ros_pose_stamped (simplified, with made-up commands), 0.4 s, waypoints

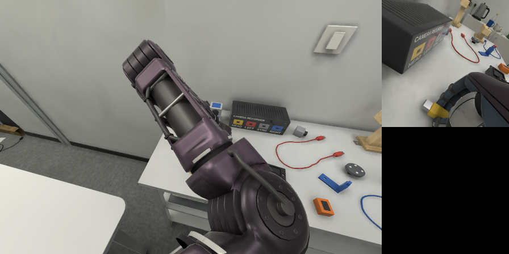R 248 -511 13, 7 -20 -98, -94 -33 0, 13, tips 12 24 104, 20 50 106, 5 50 105, -8 34 55, -18 32 50. Base. Head -54 45. Camera 99 -68 523, 42 -57 -70, -81 -59 0
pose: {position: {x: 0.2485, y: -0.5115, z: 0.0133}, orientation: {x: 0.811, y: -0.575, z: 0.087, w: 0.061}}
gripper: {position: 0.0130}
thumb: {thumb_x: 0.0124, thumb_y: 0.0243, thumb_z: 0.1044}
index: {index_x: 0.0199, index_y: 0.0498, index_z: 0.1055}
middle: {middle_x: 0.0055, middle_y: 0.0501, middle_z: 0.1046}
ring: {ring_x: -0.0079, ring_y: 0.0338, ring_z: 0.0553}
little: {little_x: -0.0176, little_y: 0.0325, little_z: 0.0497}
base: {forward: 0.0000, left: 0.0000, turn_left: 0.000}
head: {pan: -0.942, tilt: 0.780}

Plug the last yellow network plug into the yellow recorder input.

pose: {position: {x: 0.2467, y: -0.5125, z: 0.0388}, orientation: {x: 0.811, y: -0.575, z: 0.089, w: 0.061}}
gripper: {position: 0.0000}
thumb: {thumb_x: 0.0138, thumb_y: 0.0357, thumb_z: 0.1014}
index: {index_x: 0.0190, index_y: 0.0443, index_z: 0.1035}
middle: {middle_x: 0.0044, middle_y: 0.0432, middle_z: 0.1027}
ring: {ring_x: -0.0079, ring_y: 0.0338, ring_z: 0.0520}
little: {little_x: -0.0167, little_y: 0.0328, little_z: 0.0468}
base: {forward: -0.0003, left: 0.0000, turn_left: 0.000}
head: {pan: -0.935, tilt: 0.779}
